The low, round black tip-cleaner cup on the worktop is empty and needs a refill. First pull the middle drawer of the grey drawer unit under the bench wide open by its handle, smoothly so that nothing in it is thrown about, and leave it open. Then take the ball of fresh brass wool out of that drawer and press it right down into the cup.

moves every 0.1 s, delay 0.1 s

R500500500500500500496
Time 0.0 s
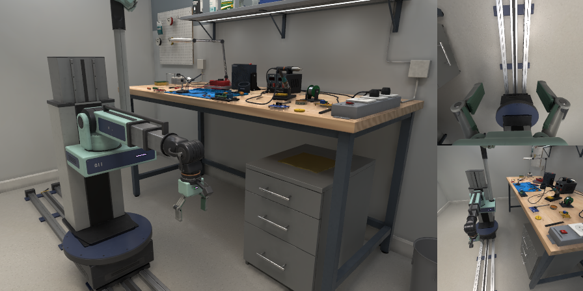C515 R478633486500600500426500433096e460575503

R501501501
R503502503501500499492
R507506508503500496500
R513510513506500494495
R519516520509500491500
R525521526511500488496
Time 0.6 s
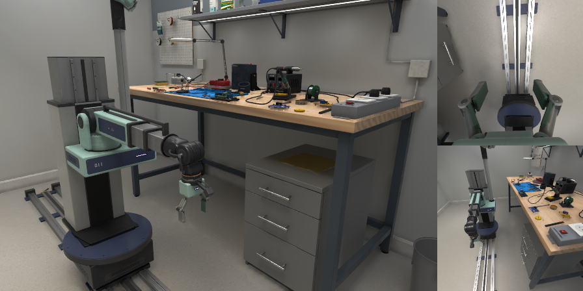C515 R481635489504600504426506433084e460577504

R530525531513500485500
R534528535515500483496
R537529538516500482500
R538530539517500482496
R538530540517500481500
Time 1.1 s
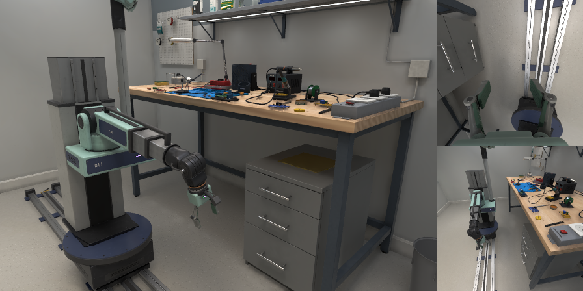C515 R492644500522595520430530436075e461587505

R538529539517500481496
R538529539517500481500
R538529539517500481496
R538530539517500481500
R538530540517500481496
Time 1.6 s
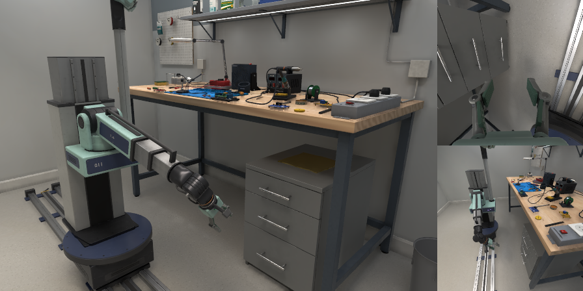C515 R509658518547577543443564448063e465609509

R537530539517500481500
R537530539517500481496
R537530539517500481500
R537530539517500482496
R537530539517500482500
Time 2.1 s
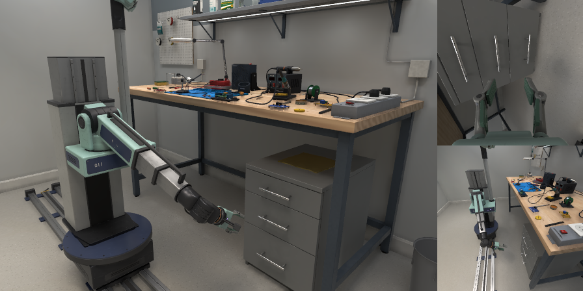C515 R524670534563551559463586466053e471633515

R537530538517500482500
R537529538516500481500
R535528537516500482500
R532526534514500483500
R527523528513500486500
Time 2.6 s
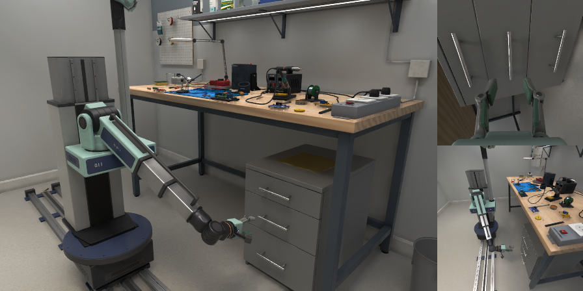C515 R539681550572519567486598487051e481659523

R521518522510500489500
R515513516507500492500
R510508510505500495500
R506504506
hold
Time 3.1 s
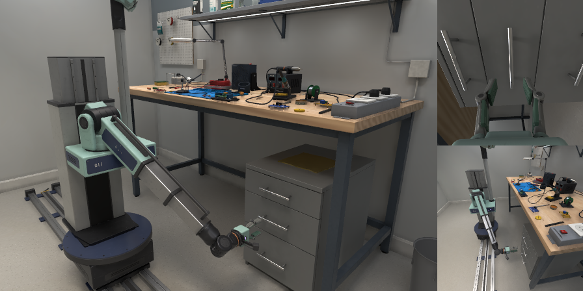C515 R546687557573502568499600499051e486671528

hold
hold
R501500500500500500493
R505500502
R512501506500500500487
R523501512
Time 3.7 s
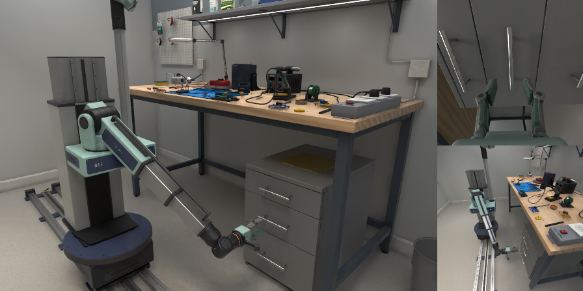C515 R547688558573500568500600500047e488673529

R534502517500500500490
R540502520
R539502522
R532501519
R523500516
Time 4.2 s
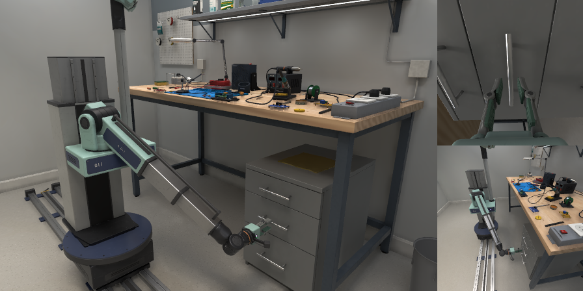C515 R559688564573500568500600500029e499674534

R514500511
R508500506
hold
hold
R500500501500500500470
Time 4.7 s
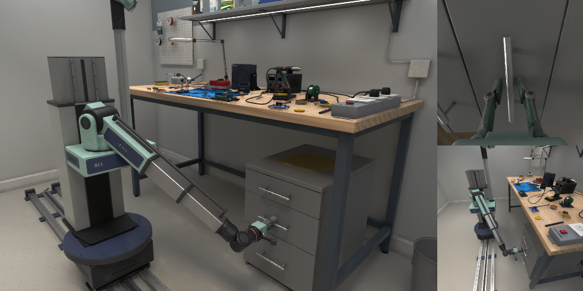C515 R566688569573500568500600500029e505674538

hold
hold
R500500500
hold
hold
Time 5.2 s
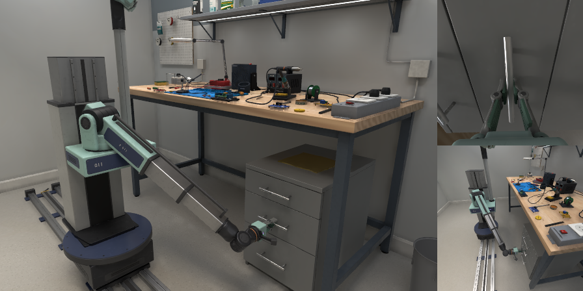C515 R566688569573500568500600500010e505674538

hold
R499500498
R497500496
R492500492
R486500487
R478500480
R471500473
R464500467
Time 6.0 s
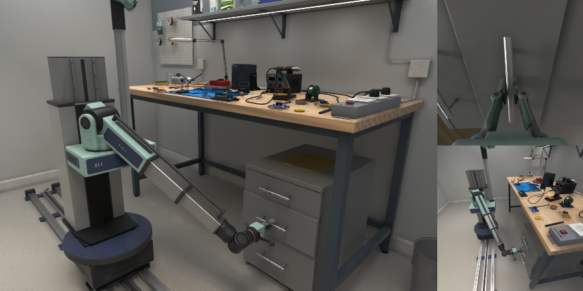C515 R562688566573500568500600500010e503674536

R462500464
R459500461
R456500459
R454500457
R453500456
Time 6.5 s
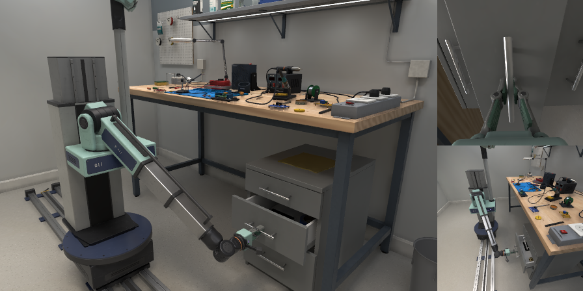C515 R546688551573500568500600500010e489673524

R453500456
R453500456
R454500456
R454500456
R453500456
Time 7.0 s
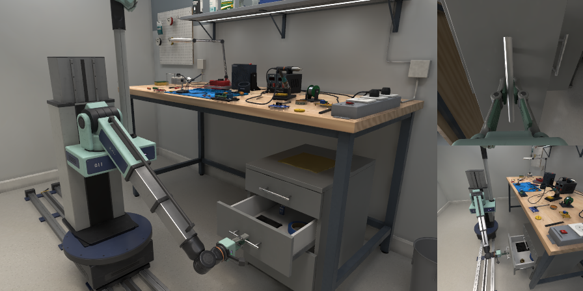C515 R526688532573500569500600500010e469673506

R453500455
R453500455
R453500456
R454500456
R454500456
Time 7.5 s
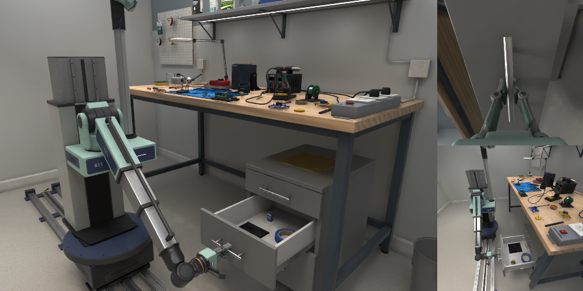C515 R509688516573500569500600500010e456673494

R456500457
R458500459
R463500464
R468500469
R475500475
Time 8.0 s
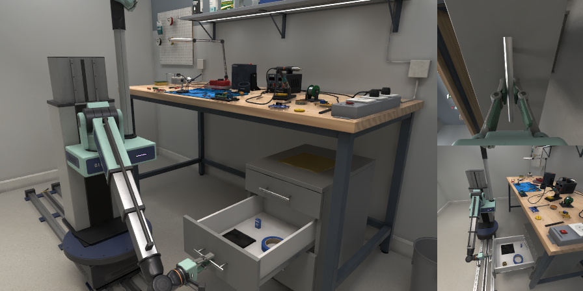C515 R492688501573500569500600500010e441673479

R480500480
R486500485
R490500489
R495500493
R497500495500501500529
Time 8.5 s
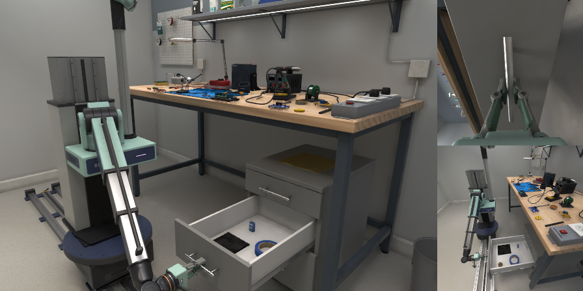C515 R485688494573500569500600500010e434673472

hold
R498500497
hold
R499500499
hold
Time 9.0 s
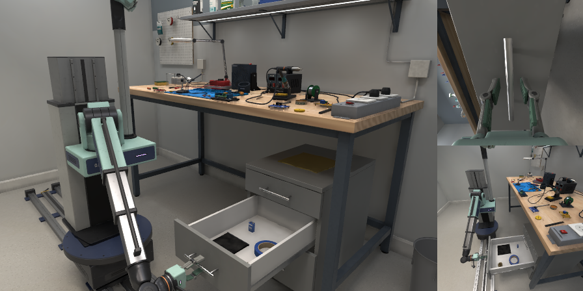C515 R484688493573500568500600500040e433673471

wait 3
R497499497
R492498492499500501503
R484495484497500504500
R478492478494500506507
R477485476491500509500
R480478477489500512503
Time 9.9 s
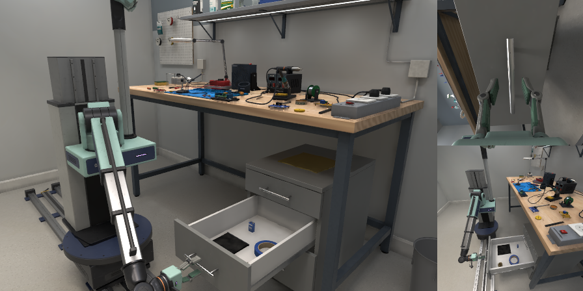C515 R480687489573504568497600497047e429670468

R489468482486500515500
R496462487485500517504
R503457491483500518500
R506456493483500519503
R509455495482500519500
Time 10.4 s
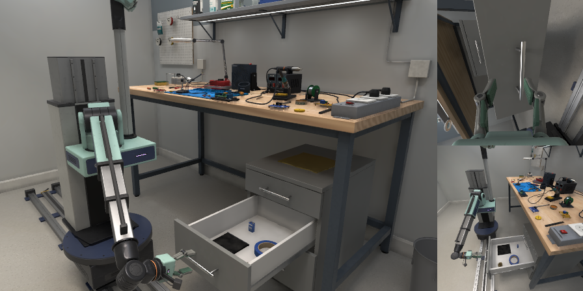C515 R475675481569531565477595479054e427645464

R511457496483500519504
R519461500483501519500
R527468505483501519504
R540477511482501519500
R549485517482500518504
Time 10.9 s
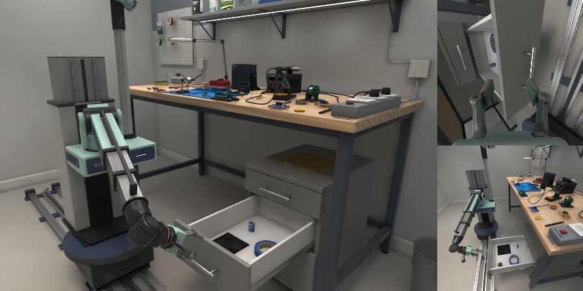C515 R483657481555566551451575456065e442610473

R558490520482500518500
R562493523483500518503
R564495524483500519500
R564497524483500519500
R560502523483500518500
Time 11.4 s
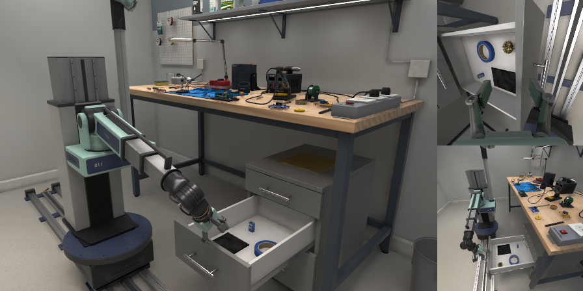C515 R506654489534588532435547440072e473598490

R554510520483500517500
R544522517484500515500
R535532513486500514500
R525541509488500513500
R519544506489501512500
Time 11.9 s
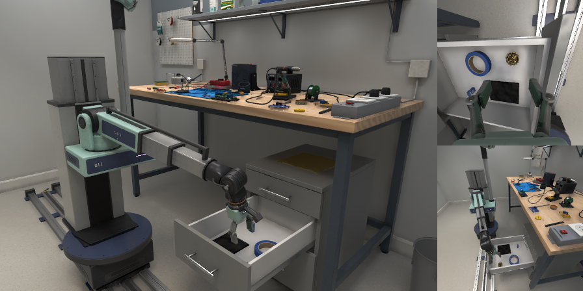C515 R525661497512599511428517433072e500601505

R513540505491500510500
R509531503493500507500
R505520502496500504500
R503511501498500502500
R501505501499500501500
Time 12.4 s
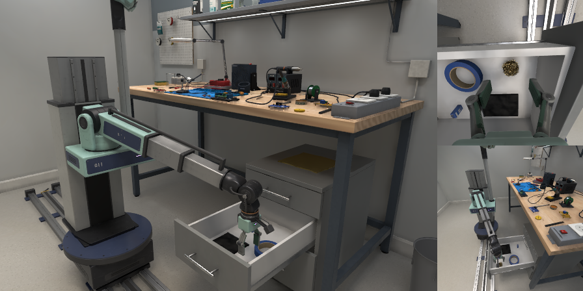C515 R530674498501600501427501432072e508611510

hold
hold
hold
R500505500500500500496
R499512500
R499523500
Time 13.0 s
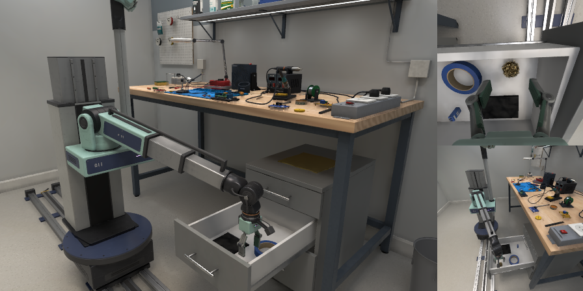C515 R530675498500600500427500432072e509612511

R498532500
R499537500
R499538500
R499532500
R499525500
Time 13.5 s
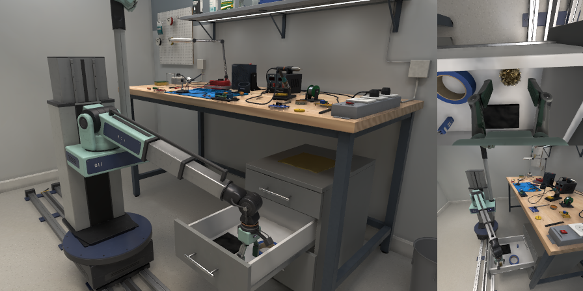C515 R530687498500600500427500432068e509623510

R500516500
R500509500
hold
hold
R500501500500500500466
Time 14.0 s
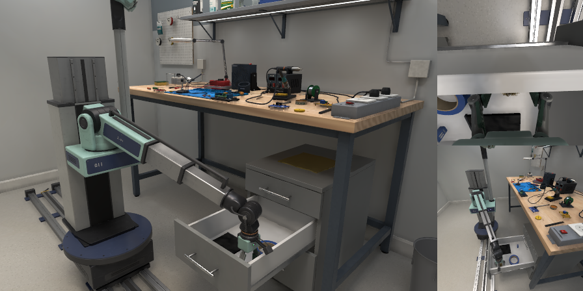C515 R529694498500600500427500432068e509629510

hold
hold
hold
hold
R500500500
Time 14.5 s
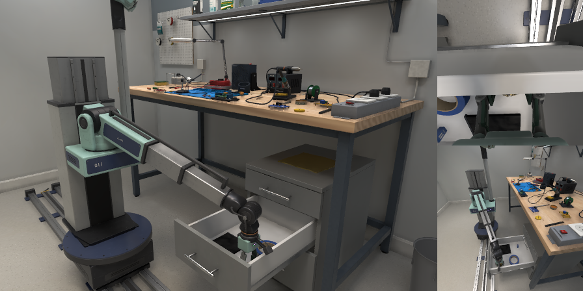C515 R529694498500600500427500432051e509629510

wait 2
R500497500
R500492501
R500483501
R500474502
R499463505500499500500
R497454510500498499500
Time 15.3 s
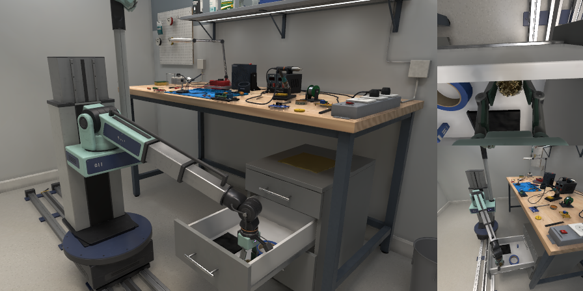C515 R530689499500600500427500432051e509622511

R495447517499496499500
R493443523499494498500
R491441529499492497500
R490440534499491497500
R489440538499491497500
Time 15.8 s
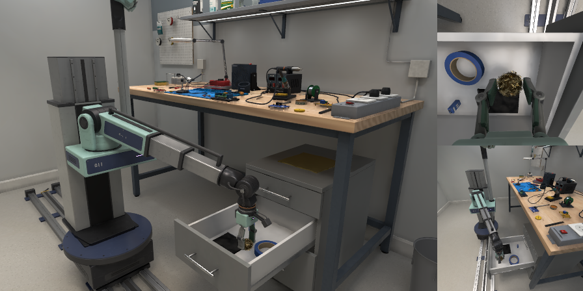C515 R528669505502600499431501428051e505607518

R488441541499490497500
R487442542499490496500
R487442543499489496500
R487442543499489496500
R488442544499489496500
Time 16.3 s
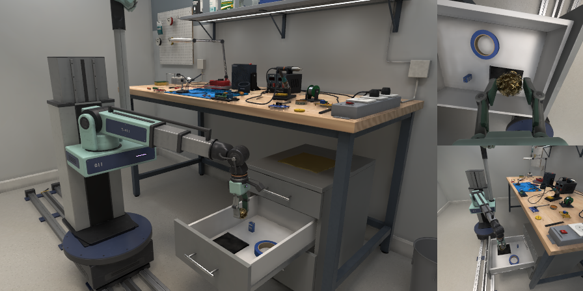C515 R522643523508600498443503418051e494581536

R488442543499489496500
R488442543499489496500
R487442543499489496500
R487442544499489496500
R487442544499489497500
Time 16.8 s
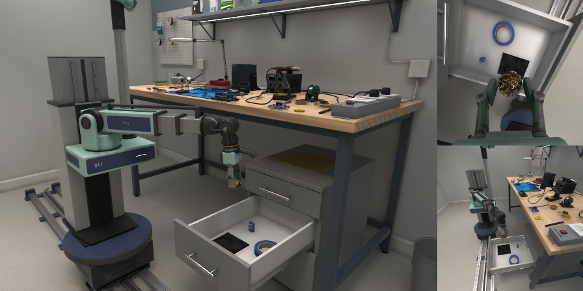C515 R517619541514599498456504410051e484562552

R488442543499489497500
R488442543499489496500
R488442543499489496500
R488442544499489496500
R488442543499489496500
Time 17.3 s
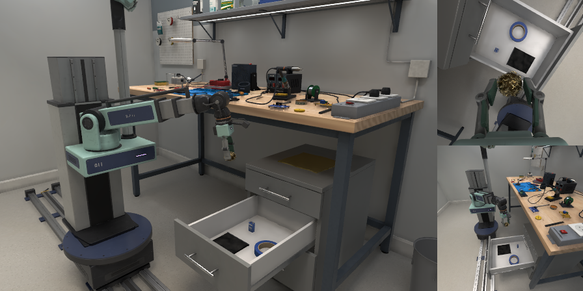C515 R512595558520598498471504404051e476543567

R488442543499489496500
R488442543499489496500
R488442544499490497500
R488442544499490497500
R488441544499489497500
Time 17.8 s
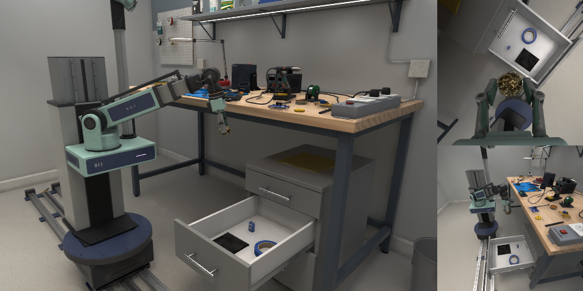C515 R507574574525597499484503401051e470528578

R488441543499489496500
R488441543499489496500
R489442544499489496500
R490443545499489497500
R492445546499489497500
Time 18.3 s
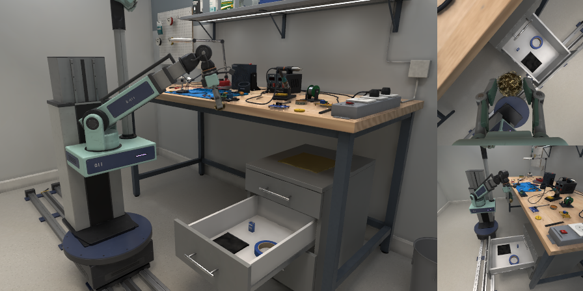C515 R501548594530595501501501400051e463505594

R496451549499489498500
R500457552500490498500
R506466557500490499500
R511473561500490500500
R516479564499490501500
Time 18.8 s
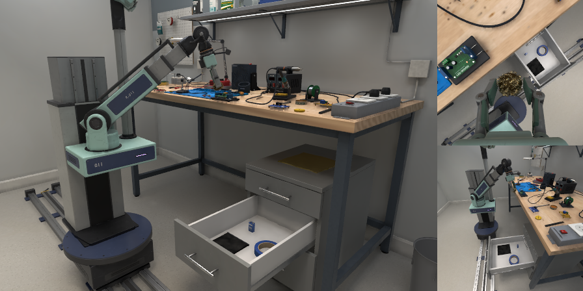C515 R500531612533594504514500401051e462492606

R519483567499491502500
R521487568500491502500
R522489570500491502500
R523490570500490502500
R523490570500490502500
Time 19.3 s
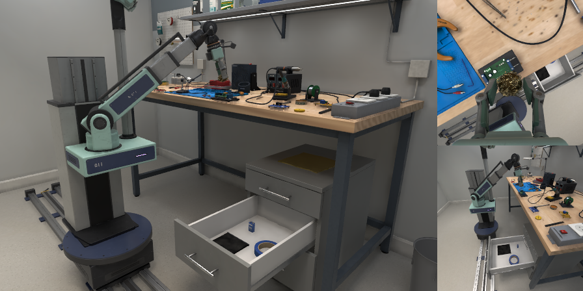C515 R508523642529595507528499404051e474484633

R523490570500491502500
R523490570500491502500
R523490570500491502500
R523490570500491502500
R522489570500491502500
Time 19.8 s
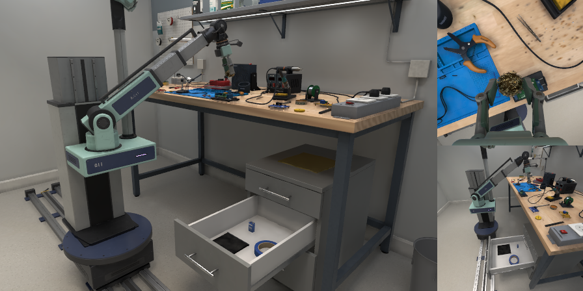C515 R516520667526596510539499408051e483479652

R523490570499491502500
R523490570499490502500
R523490570499490502500
R523490569500491502500
R522490569500491502500
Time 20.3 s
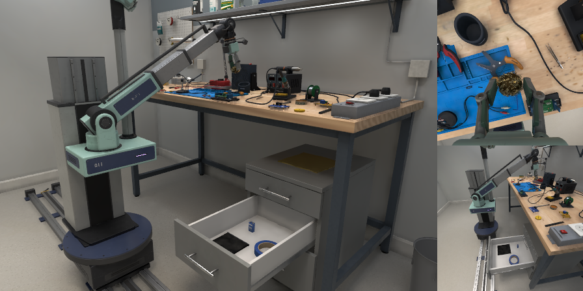C515 R526515698521597511552499415051e498472683

R521490566500491502500
R520491561500492502500
R517493551500493501500
R514494541500495501500
R509496530500496500500
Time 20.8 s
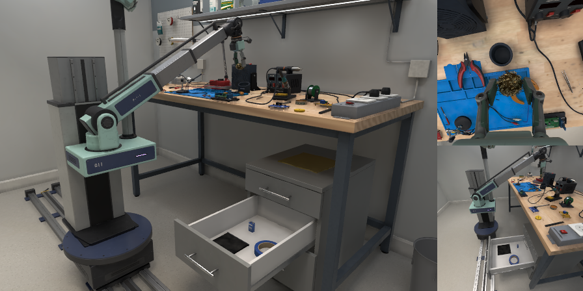C515 R534512722517598513560500420051e507468701

R506497522500497500500
R504498513
hold
hold
R500500501
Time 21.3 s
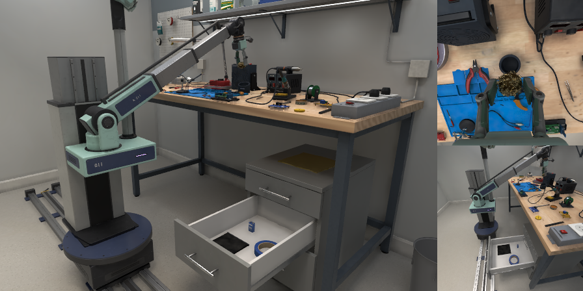C515 R537510730516598513564500423051e510467709

hold
hold
R501506501501500501500
R503513501502500502500
R505527503504499504500
R507539504506499505500
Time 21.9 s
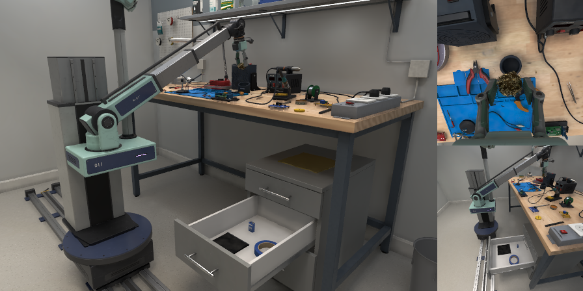C515 R537514731515598515564502423051e512470709

R508547505507499506500
R507549505507499506500
R505544504506499504500
R503537503
R502528501502500501500
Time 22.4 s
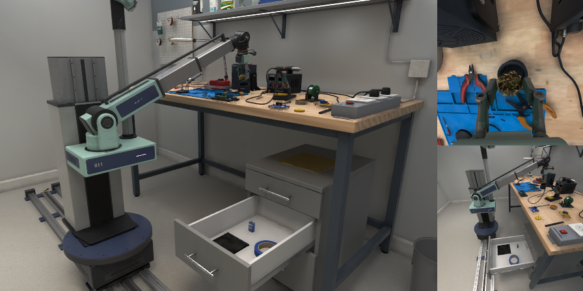C515 R540531733508597523564513425051e517484706

R501521500
R501514500
R500508500500500500515
hold
hold
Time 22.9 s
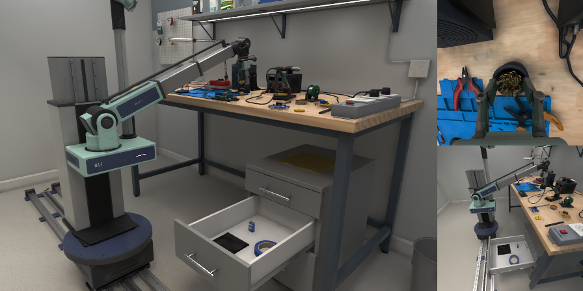C515 R540538733507597524564514425052e517492706

hold
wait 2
R500499500
R500493500
R500487500500500500460
R500485503500500500460
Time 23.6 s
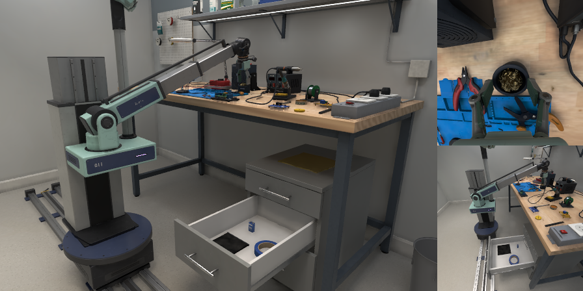C515 R540538733507597524564514425066e517492706

R501488505500500500460
hold
R501497503500500500460
R500499501500500500471
hold
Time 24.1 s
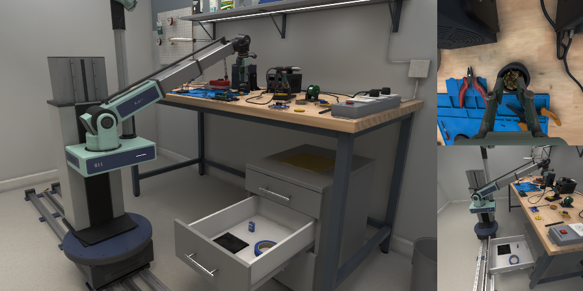C515 R540533734507597524564514425026e518488707

hold
hold
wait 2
R500502500
R500504500
R501506501
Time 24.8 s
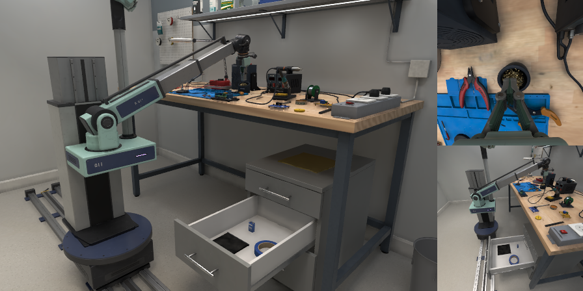C515 R540533734507597524564514425000e518488707

R501506502
R501505503
R501504503
R501504503
R501504502
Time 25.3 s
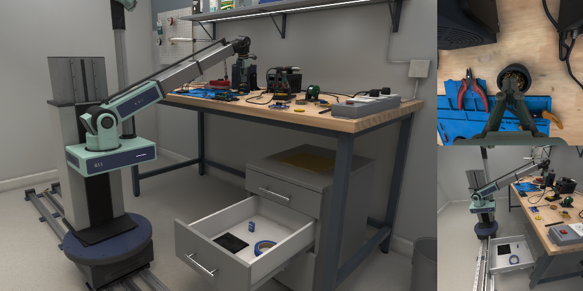C515 R540535735507597524564514425000e518490708

R500505502
R500506501
R500508501
R500510501
R500512501
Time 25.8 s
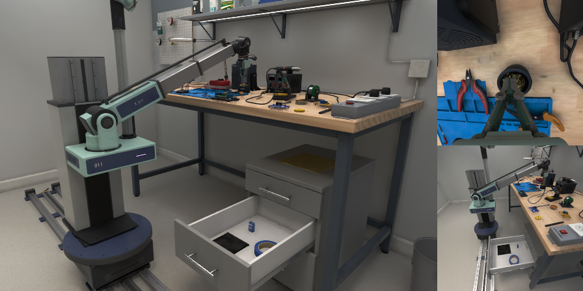C515 R541536736508597524564514425000e518491708

R500514501
R500516501
R501500501
hold
R501499501
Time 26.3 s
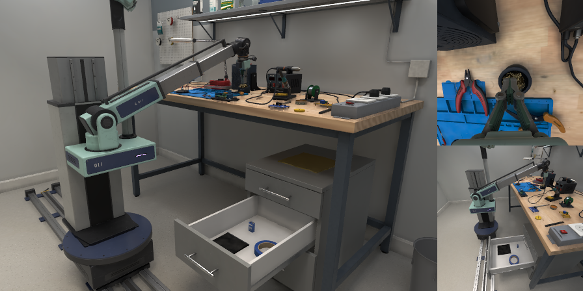C515 R541537736507597524564514425000e518491708

hold
hold
hold
R499495500500500500521
R499488499500500500540
R496473497500500500540
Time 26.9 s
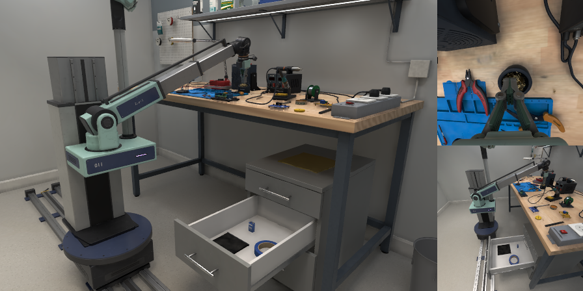C515 R541536736507597524564514425000e518491708

R493460494500500500540
R488449490500500500540
R484445487500500500540
R483449486500500500540
R484458487500500500519
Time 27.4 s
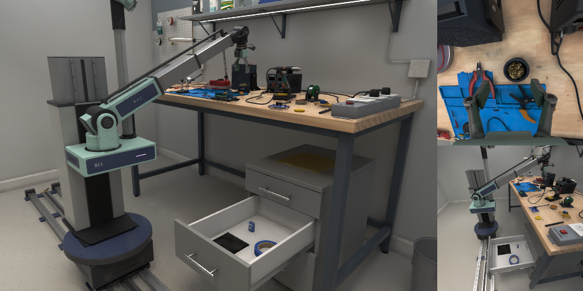C515 R536517732508597524564514425093e514473705

R489473491
R493484494
hold
hold
hold
